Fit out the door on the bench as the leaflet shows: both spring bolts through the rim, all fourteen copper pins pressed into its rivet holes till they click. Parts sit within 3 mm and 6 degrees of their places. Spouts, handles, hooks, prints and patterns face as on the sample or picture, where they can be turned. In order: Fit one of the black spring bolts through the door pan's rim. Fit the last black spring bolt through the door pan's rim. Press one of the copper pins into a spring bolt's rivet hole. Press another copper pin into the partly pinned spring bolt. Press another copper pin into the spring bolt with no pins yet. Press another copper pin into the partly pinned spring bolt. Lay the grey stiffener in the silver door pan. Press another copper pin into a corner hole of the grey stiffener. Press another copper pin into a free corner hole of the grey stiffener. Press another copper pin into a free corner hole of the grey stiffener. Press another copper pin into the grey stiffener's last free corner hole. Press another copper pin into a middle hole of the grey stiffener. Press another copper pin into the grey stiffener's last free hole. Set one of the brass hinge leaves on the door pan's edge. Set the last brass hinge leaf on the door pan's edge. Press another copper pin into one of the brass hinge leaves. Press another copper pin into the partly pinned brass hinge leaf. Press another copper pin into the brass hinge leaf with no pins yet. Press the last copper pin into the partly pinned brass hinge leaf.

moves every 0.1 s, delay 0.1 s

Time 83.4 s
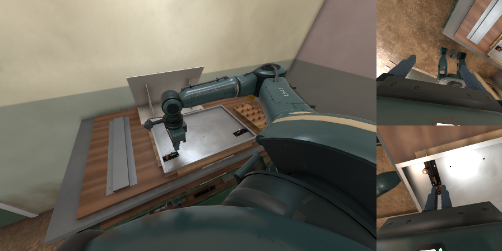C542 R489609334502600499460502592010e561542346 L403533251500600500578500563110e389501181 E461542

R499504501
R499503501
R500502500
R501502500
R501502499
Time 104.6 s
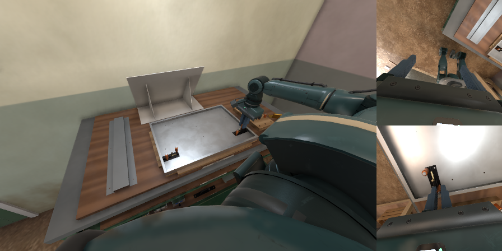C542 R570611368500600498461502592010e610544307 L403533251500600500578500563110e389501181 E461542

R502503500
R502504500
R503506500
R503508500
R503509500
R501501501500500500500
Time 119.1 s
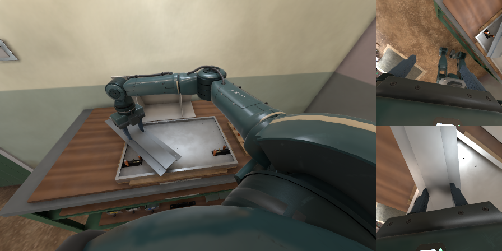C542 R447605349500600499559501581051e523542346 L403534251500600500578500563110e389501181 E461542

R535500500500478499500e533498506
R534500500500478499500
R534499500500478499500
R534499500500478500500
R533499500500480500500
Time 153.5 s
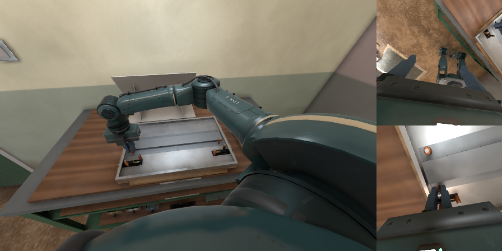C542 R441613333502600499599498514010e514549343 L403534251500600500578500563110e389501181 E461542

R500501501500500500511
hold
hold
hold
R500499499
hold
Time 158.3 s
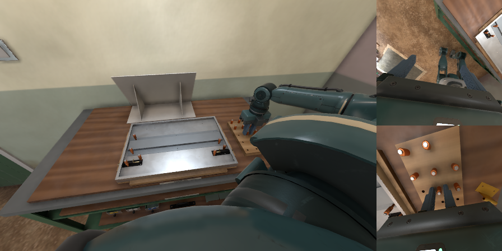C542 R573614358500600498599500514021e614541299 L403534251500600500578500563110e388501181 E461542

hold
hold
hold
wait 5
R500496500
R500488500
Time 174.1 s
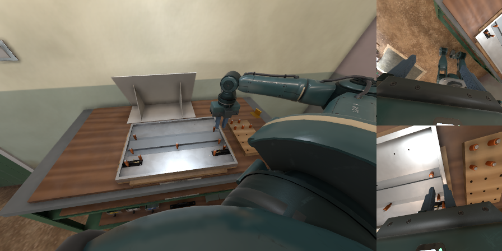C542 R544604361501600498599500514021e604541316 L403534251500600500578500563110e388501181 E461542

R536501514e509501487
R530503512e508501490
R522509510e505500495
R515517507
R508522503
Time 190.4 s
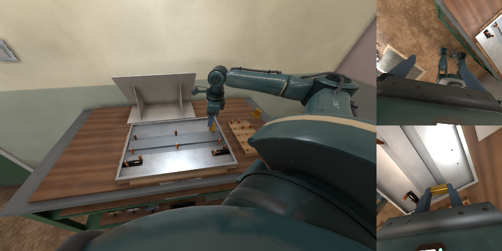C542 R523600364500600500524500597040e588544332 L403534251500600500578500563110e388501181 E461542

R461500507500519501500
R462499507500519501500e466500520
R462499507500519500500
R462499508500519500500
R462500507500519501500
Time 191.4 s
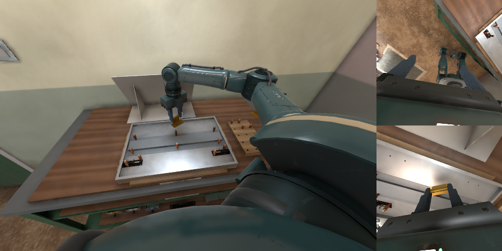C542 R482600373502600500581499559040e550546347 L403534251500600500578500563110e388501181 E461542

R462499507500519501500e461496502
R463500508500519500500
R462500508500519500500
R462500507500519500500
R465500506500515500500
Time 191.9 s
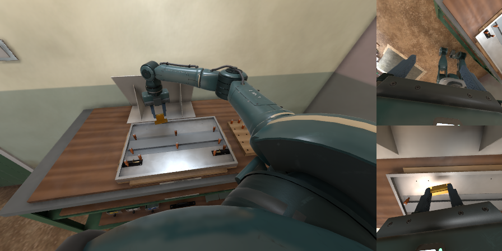C542 R462600377502600499596498527040e527545347 L403534251500600500578500563110e388501181 E461542

R470500505500509501500
R480500504500504501500
R492500502
hold
hold
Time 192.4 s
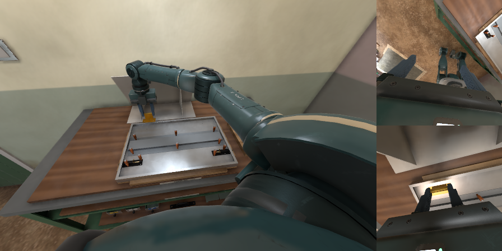C542 R451600379501600498599499515040e516545344 L403534251500600500578500563110e388501181 E461542

R500500500
hold
hold
R500506498
R500513496
R500518496501499499500
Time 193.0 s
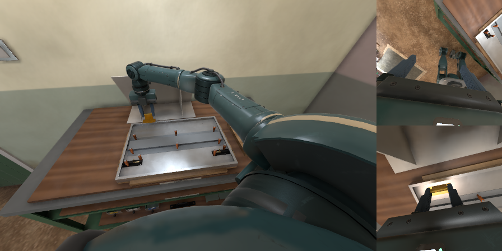C542 R451603378501600499599499515040e516546344 L403534251500600500578500563110e388501181 E461542

R500518499
R500517500
R500515500
R499512500
R500508500
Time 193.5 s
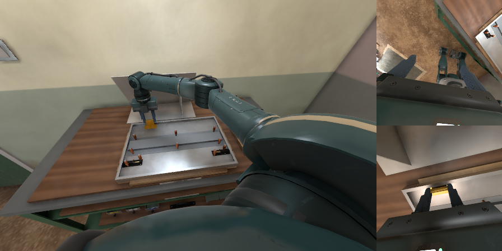C542 R451611378502600499599498516040e516550343 L403534251500600500578500563110e388501181 E461542

R500505500
hold
hold
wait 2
R500500500500500500510
hold
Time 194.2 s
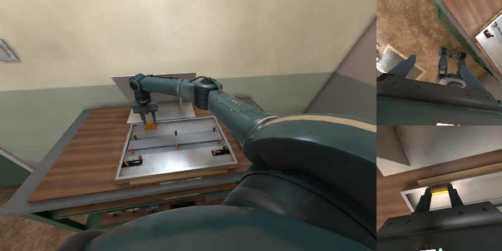C542 R451612378502600499599498516042e516551343 L403534251500600500578500563110e388501181 E461542

hold
hold
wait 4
R500496500
R500488500
R505482501
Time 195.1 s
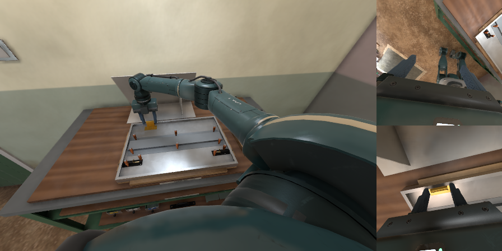C542 R451610378502600499599498516050e516550343 L403534251500600500578500563110e388501181 E461542

R513480502e515488506
R521484504500502500500e524490507
R526492505500504500500e527496507
R534498507500507500500e534499507
R543500508500511500500e543500506
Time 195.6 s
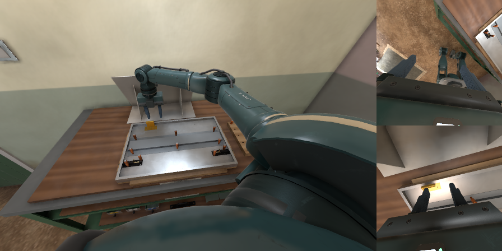C542 R462604380502600500599498510050e529547347 L403534251500600500578500563110e388501181 E461542

R551499510500513501500e548499505
R554500510500514501500
R555500511499514500500
R554500511499515500500
R554500511500515500500
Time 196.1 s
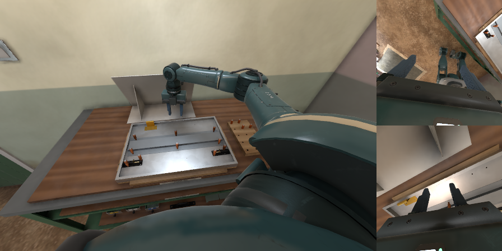C542 R491604385501600499599499484050e555547347 L403534251500600500578500563110e388501181 E461542

R555500510500514500500
R555500510500514500500
R555500511500514500500e535495488
R555500511500515500500
R554500511500515500500
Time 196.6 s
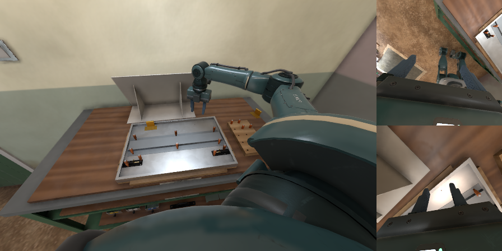C542 R520604390500600500591500458050e575545340 L403534251500600500578500563110e388501181 E461542

R555501510500514499500
R555500511501514499500
R555499511501514500500
R555500511500514500500
R555500510500515500500
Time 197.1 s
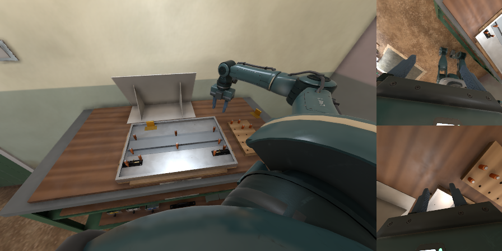C542 R552604396500600500575500434050e588544332 L403534251500600500578500563110e388501181 E461542

R554500510500515500500
R555500511500514500500
R556500511501514499500
R556500510501515499500
R555500510500514500500
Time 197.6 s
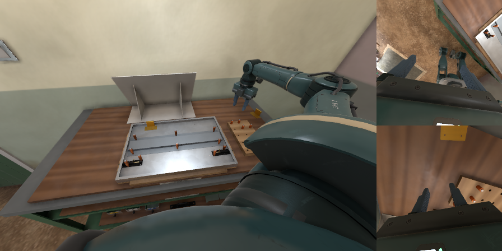C542 R579603401501600501556500417050e594544328 L403534251500600500578500563110e388501181 E461542

R551500510500513500500
R545501508500512499500
R537501507500510499500
R531502506501507499500
R524504505
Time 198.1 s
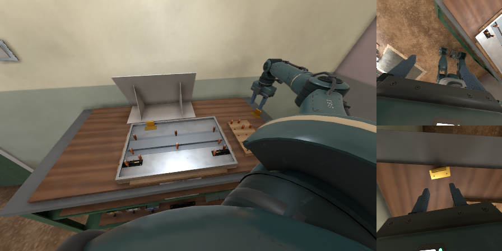C542 R602604405501600501539500408050e590545331 L403534251500600500578500563110e388501181 E461542

R518508504500501500500
R511508503500501500500
R505505501
hold
hold
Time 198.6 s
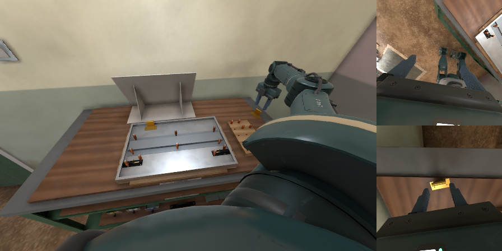C542 R607606406501600501537501407050e586546334 L403534251500600500578500563110e388501181 E461542

hold
hold
R500506501501499499500
R501512502
R501514502501500499500
R500514501
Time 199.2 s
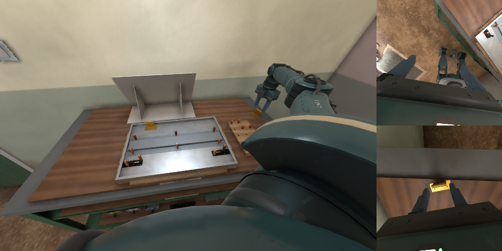C542 R608610407502600503538501408050e586548334 L403534251500600500578500563110e388501181 E461542

R500512500
R500509500
R500505500
hold
hold
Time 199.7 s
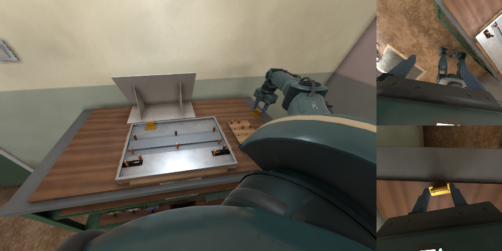C542 R608614407503600503538502407050e585549334 L403534251500600500578500563110e388501181 E461542

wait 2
R500500500500500500460
R500500500500500500460
R500500500500500500460
R500500500500500500490
R500500500500500500490
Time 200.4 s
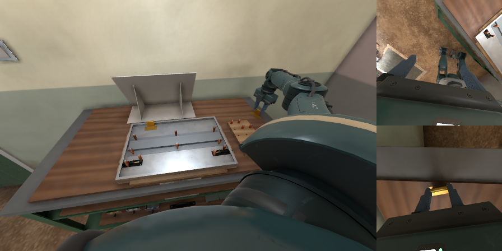C542 R607614407503600503538502407040e585549334 L403534251500600500578500563110e388501181 E461542

R500500500500500500490
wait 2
R500496500
R500488500
R500478500
R500468500
R495468499
R487478497500499500500
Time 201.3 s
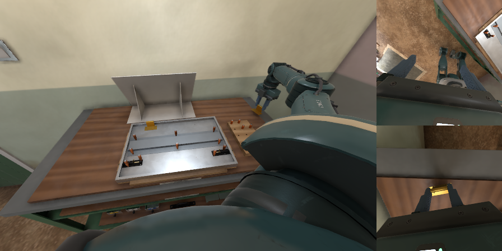C542 R607604407502600503538502407040e588545332 L403534251500600500578500563110e388501181 E461542

R480489496500497500500
R476495495500494500500
R471498494500490501500
R466500493500486501500
R462500492500483500500
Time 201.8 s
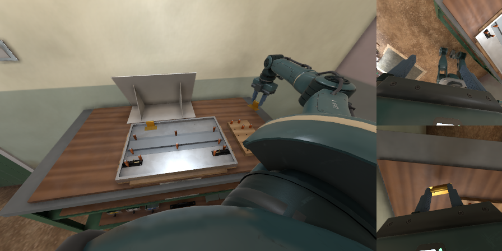C542 R595599405502600503548502412040e594543327 L403534251500600500578500563110e388501181 E461542

R460500491500482500500
R460500491500482500500
R459500492499482501500
R459500492499481501500
R459500492500481500500
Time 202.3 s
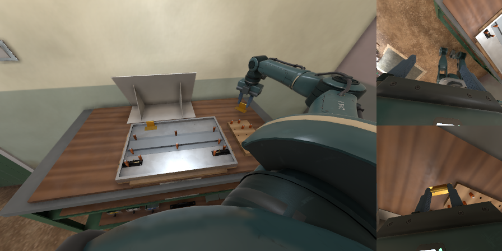C542 R574599400501600503574502433040e595543327 L403534251500600500578500563110e388501181 E461542

R459500491500482500500
R459500491500482500500
R459500492500482500500
R460500492499482500500
R460500491499482500500e488500511
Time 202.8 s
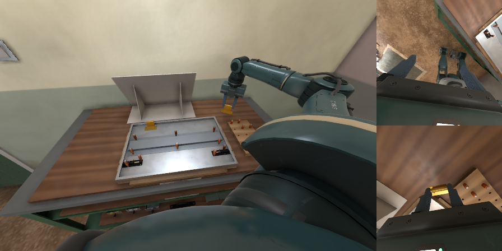C542 R552599396500600503593502462040e590545330 L403534251500600500578500563110e388501181 E461542

R459500491500481500500
R459499492500481500500
R459500491500482500500
R459500491500482501500
R459500491500482500500
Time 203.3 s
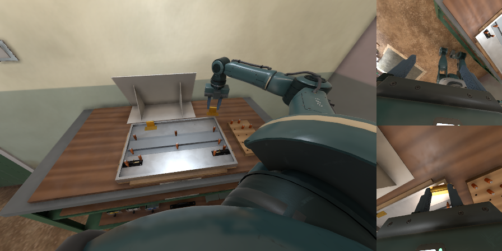C542 R530600391499600502600501496040e582546336 L403534251500600500578500563110e388501181 E461542

R463500492500485500500
R470500494500491500500
R481500496
R492500498500499500500
hold
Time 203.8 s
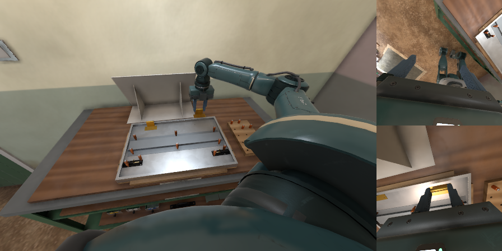C542 R515600388498600502599501514040e575547340 L403534251500600500578500563110e388501181 E461542

hold
hold
hold
R500507498
R500514496
R501518496
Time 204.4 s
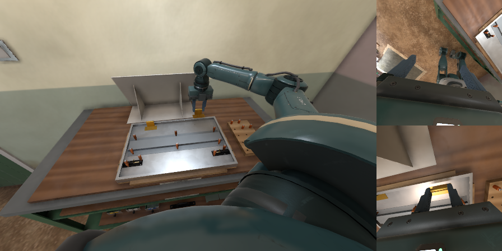C542 R515602387498600502599501515040e575548340 L403534251500600500578500563110e388501181 E461542

R501518498e502501499
R500517500
R499514501
R500512500
R500509500
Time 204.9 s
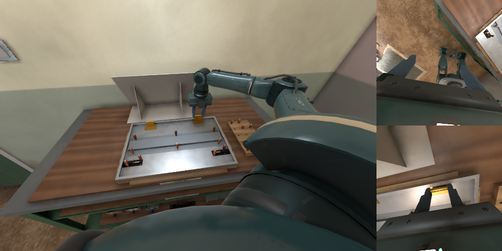C542 R515610386498600502599501514040e575549340 L403534251500600500578500563110e388501181 E461542

hold
hold
R500500500
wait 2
R500500500500500500510
R500500500500500500508
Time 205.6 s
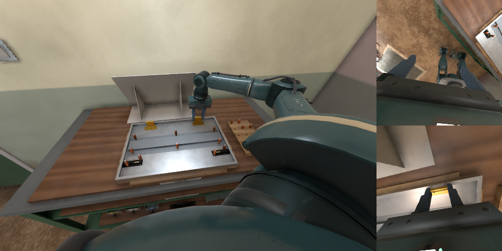C542 R515612386498600502599502514044e575550340 L403534251500600500578500563110e388501181 E461542

hold
hold
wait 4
R500497500
R500491500
R500487500
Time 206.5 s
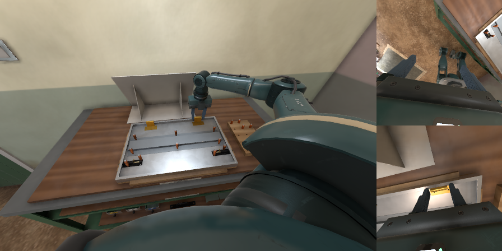C542 R515610386498600502599502514048e575549340 L403534251500600500578500563110e388501181 E461542

R500485500
R500488500
hold
hold
hold
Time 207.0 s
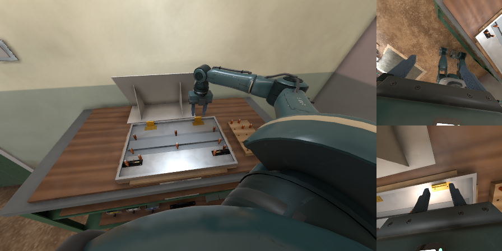C542 R515606386498600502599502514048e575548340 L403534251500600500578500563110e388501181 E461542

R506497498500500500474
R512494496
R516495495
R519497495
R521499494
R524500493499500499500
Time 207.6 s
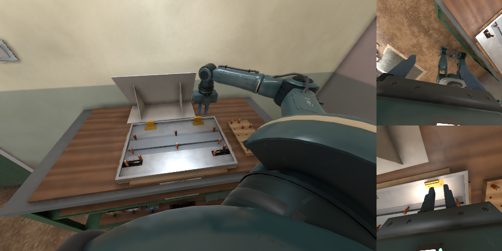C542 R522604384498600502599502514022e583547336 L403534251500600500578500563110e388501181 E461542

R533500491
R542500488499500499500
R549500486
R551500485499500499500
R551500485498500499500
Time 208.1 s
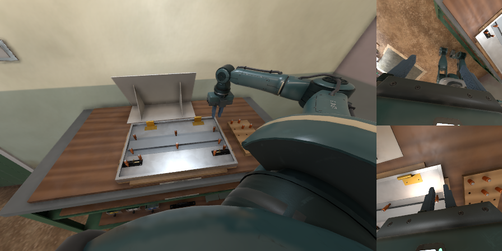C542 R543603378499600501599501514022e598542323 L403534251500600500578500563110e388501181 E461542

R549500486
R543500488499500499500
R535501490
R528503492499500499500
R525506493e508498487
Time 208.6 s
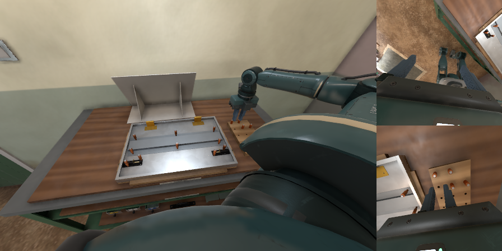C542 R565604371500600499599500514022e608537310 L403534251500600500578500563110e388501181 E461542

R518514495
R510520498
R503521499
R500518500
R500511500
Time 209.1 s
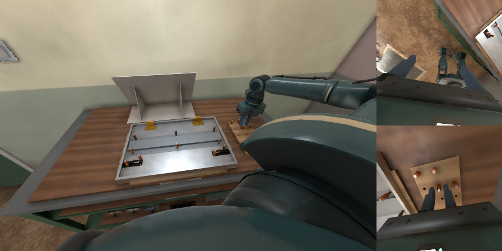C542 R572612369500600498599500514022e609537309 L403534251500600500578500563110e388501181 E461542

hold
hold
hold
hold
R500500500500500500479
hold
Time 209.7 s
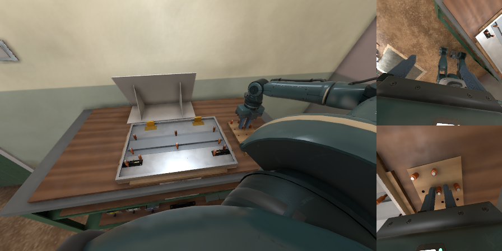C542 R572614369501600498599500514012e609537309 L403534251500600500578500563110e388501181 E461542

hold
hold
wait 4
R500495500
R500487500
R499477500
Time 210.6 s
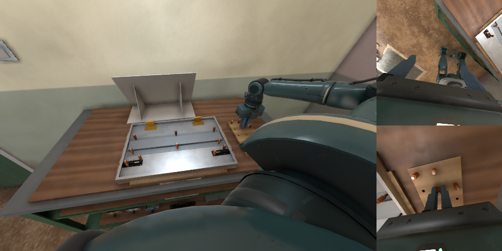C542 R572610369501600498599500514010e609537308 L403534251500600500578500563110e388501181 E461542

R497469500
R488470500
R476479500
R464490501
R454496501
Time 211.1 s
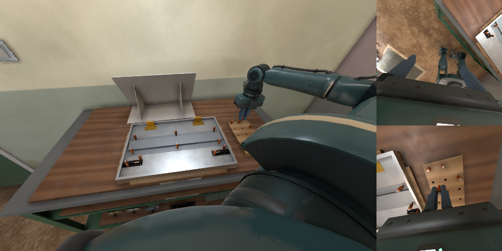C542 R562599370501600498599499514010e607538311 L403534251500600500578500563110e388501181 E461542

R448500501
R445500501
R444500501
R444500500
R445500500
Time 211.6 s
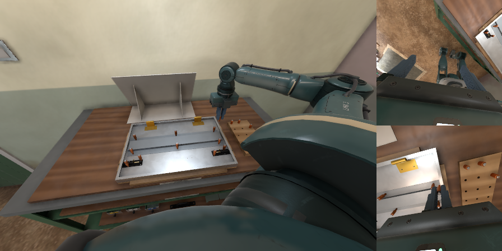C542 R534599370502600498599499514010e594544327 L403534251500600500578500563110e388501181 E461542

R444500501500500501500e463508529
R444500501e458506528
R444500501e456507525
R444501500e455505522
R445500501e452506519
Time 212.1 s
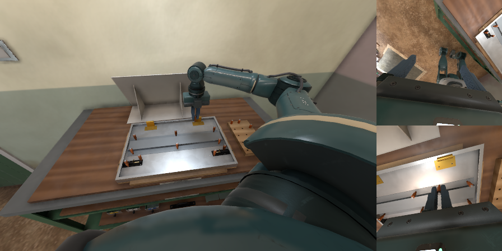C542 R504600371501600498599499514010e572548342 L403534251500600500578500563110e388501181 E461542

R444499501e450504516
R444501500
R445500501
R445500501
R445500501
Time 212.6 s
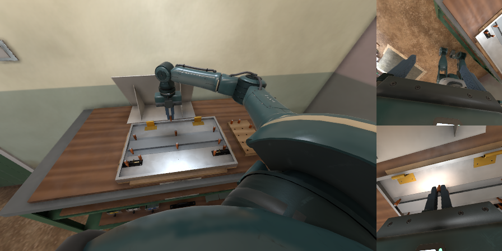C542 R474600372502600498599499514010e544550348 L403534251500600500578500563110e388501181 E461542

R445500501
R451501501
R461501501
R471506501500500500500
R478513501
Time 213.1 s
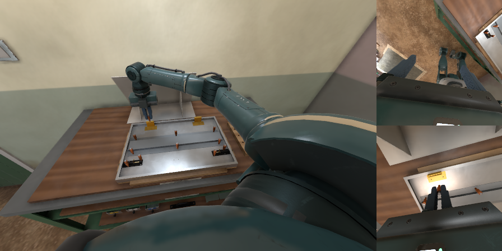C542 R450601372502600498599499514010e519549344 L403534251500600500578500563110e388501181 E461542

R485519500
R493522500
R498518501
R500509501
hold
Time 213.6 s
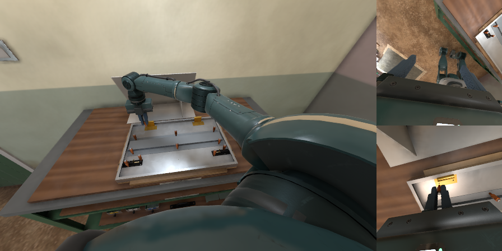C542 R446609372502600498599499514010e514553342 L403534251500600500578500563110e388501181 E461542

hold
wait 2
R500504500
R500508499e501500500
R500512499
R501512499
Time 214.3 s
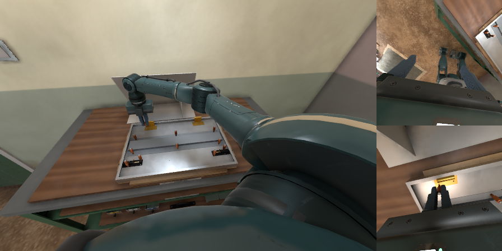C542 R446612372502600499599499514010e514554342 L403534251500600500578500563110e388501181 E461542

R502514499499500499500
R503515499
R503513499499500498500
R503512499
R502507499499500499500
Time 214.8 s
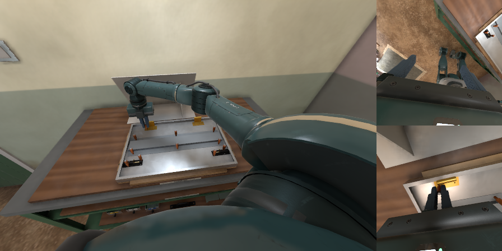C542 R446614373501600499599499514010e513555342 L403534251500600500578500563110e388501181 E461542

R500502500
R500501500500500500500
hold
R500501500500500500500
hold
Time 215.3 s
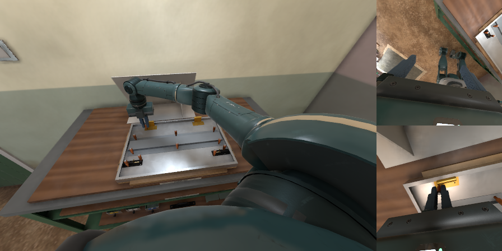C542 R446614372501600499599499514010e514555342 L403534251500600500578500563110e388501181 E461542

hold
R500501500500500500511
hold
hold
hold
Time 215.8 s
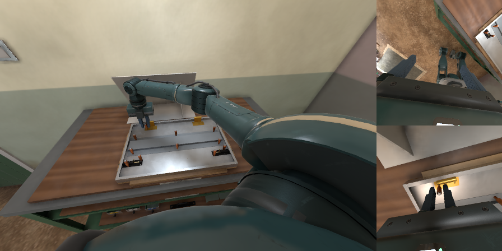C542 R446614372502600499599499514021e514555342 L403534251500600500578500563110e388501181 E461542

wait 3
R500498500
R500494500
R500485500
R503478500
R512478500
